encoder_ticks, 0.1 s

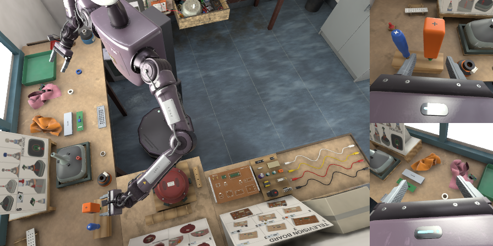R joints 17 124 -89 132 37 -3 -98, 346 -439 305, 82 7 -57, 9 -100 0, 110. L joints 42 65 -70 73 -14 19 -119, 619 368 181, 68 -46 -58, -56 -83 0, 66. Torso joints 853. Base. Camera 339 710 1255, -26 -33 -91, -73 68 -3
2243,3460,1034,3555,2470,2015,938,110,2530,2785,1252,2878,1884,2261,698,66,853,0,0,2048

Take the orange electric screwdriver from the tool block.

2243,3460,1034,3555,2470,2016,938,110,2553,2706,1240,2793,1874,2264,675,67,853,0,0,2048
